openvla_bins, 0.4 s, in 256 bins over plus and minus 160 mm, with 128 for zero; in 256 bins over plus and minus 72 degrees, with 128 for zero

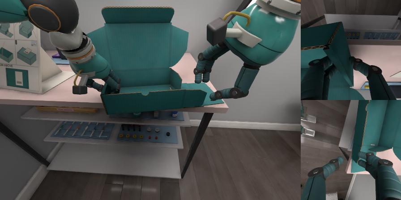R 135 -33 264, -16 55 82, -28 -82 49, 34, tips 0 -26 146, 12 25 146, -12 25 147. L -143 -30 379, 2 46 89, -100 -7 6, 3, tips 0 2 143, 12 -21 143, -12 -16 146. Base. Head 0 38. Camera 1047, 0 -79 -62

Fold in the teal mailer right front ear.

128 128 128 128 128 128 69 128 128 128 128 128 128 128 128 128 130 125 129 129 137 135 0 128 128 128 128 128 128 128 128 128 128 128 128 128 128
